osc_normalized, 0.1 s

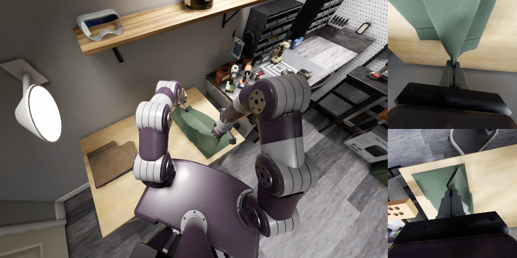R 362 7 1034, 3 5 -100, -81 59 1, 6. L 585 371 928, 33 34 -88, -72 70 1, 7. Base. Head 20 60. Camera 6 25 1704, 46 17 -87, 35 -94 0

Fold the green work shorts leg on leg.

[0.054, -0.045, -0.085, 0.026, -0.018, 0.014, 0.87, 0.024, -0.015, -0.034, -0.002, -0.002, 0.006, 0.86, 0.000, 0.000, 0.000, 0.000, 0.000]
